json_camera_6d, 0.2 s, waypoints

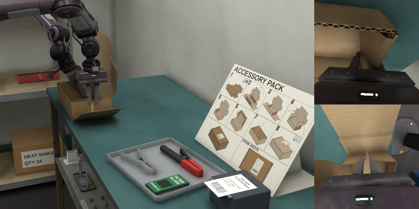R -251 -18 1700, -1 93 36, -92 13 -37, 17. L -333 -57 1944, 38 79 48, -40 -33 86, 37. Base. Camera 660, 1 -94 -35
{"right": {"position": [-0.251, -0.018, 1.700], "rotation": [0.395, 0.331, -0.857, -0.919, 0.132, -0.373], "gripper": 0.017}, "left": {"position": [-0.333, -0.057, 1.944], "rotation": [-0.836, 0.513, -0.192, -0.398, -0.328, 0.857], "gripper": 0.037}, "base": [0.000, 0.000, 0.000]}

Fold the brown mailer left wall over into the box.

{"right": {"position": [-0.251, -0.010, 1.702], "rotation": [0.395, 0.328, -0.858, -0.919, 0.128, -0.374], "gripper": 0.019}, "left": {"position": [-0.333, -0.055, 1.945], "rotation": [-0.837, 0.512, -0.194, -0.398, -0.325, 0.858], "gripper": 0.036}, "base": [0.000, 0.000, 0.000]}
